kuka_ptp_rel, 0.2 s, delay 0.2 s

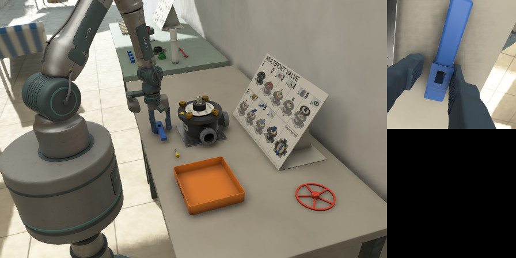R joints -42 39 130 3 12 -57, 321 269 14, -2 0 -100, -99 -11 2, 44. Torso joints 259. Base. Camera 311 -936 749, 12 84 -53, 98 -17 -5

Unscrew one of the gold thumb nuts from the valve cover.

PTP_REL {A1 0.31, A2 -4.25, A3 0.11, A4 -0.39, A5 4.12, A6 5.62}
GRIP(35.3)
